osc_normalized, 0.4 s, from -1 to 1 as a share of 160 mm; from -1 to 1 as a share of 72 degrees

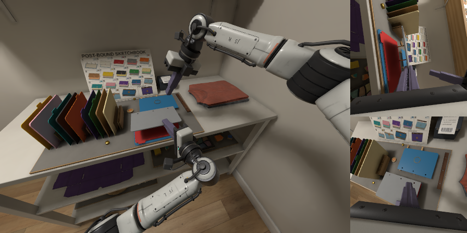R 626 -11 177, 20 40 -89, 37 -87 -31, 0. L 519 9 85, 90 42 -13, 13 3 99, 3. Base. Camera 154 -6 438, 75 -5 -66, -7 -100 0

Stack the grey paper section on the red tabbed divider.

[0.000, 0.000, 0.000, 0.000, 0.000, 0.000, 1.00, 0.000, 0.000, -0.026, 0.000, 0.000, 0.000, 0.99, 0.000, 0.000, 0.000]
